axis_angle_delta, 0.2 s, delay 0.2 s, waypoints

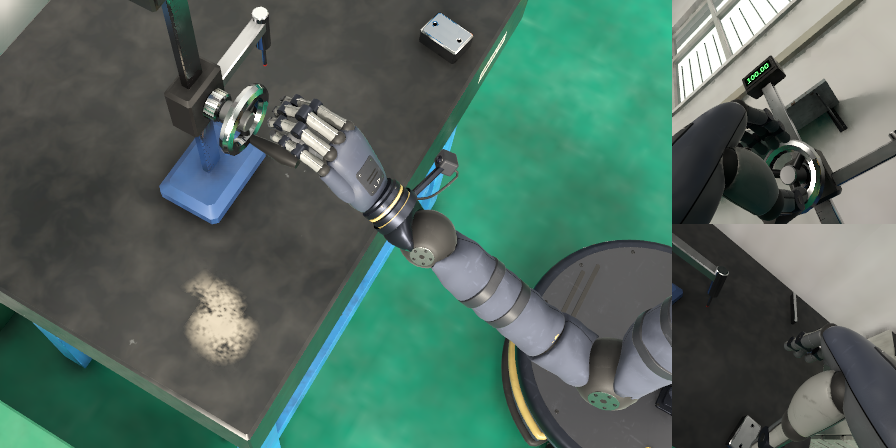R 604 32 1142, 0 0 -100, 100 0 0, 96, tips 15 -12 123, 21 106 124, 4 106 125, -13 107 122, -28 104 102. L 645 304 1075, 99 -2 -15, -15 0 -99, 52, tips 15 -13 124, 21 -80 125, 4 -81 125, -12 -81 122, -28 -83 109. Camera 333 769 2018, 19 -36 -91, -86 -50 2

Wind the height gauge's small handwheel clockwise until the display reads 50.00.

right position: 0.0 0.0 0.0
left position: 0.2 3.6 -1.0; rotation: -0.89 0.45 0.08 0.1; gripper: 5.2; thumb: 0.0 0.0 0.0; index: 0.0 0.0 0.0; ring: 0.0 0.0 0.0; little: 0.0 0.0 0.0
